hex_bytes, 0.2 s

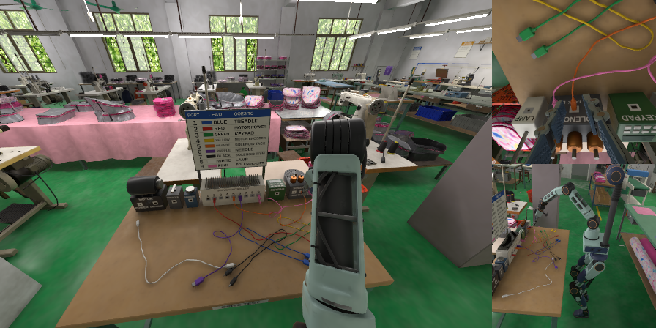R 330 588 658, 4 93 38, -96 14 -26, 34. Base. Head -6 32. Camera 723, 0 53 85, 100 0 0

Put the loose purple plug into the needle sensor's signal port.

8BDAB376371A7C6611C0E800800800800800
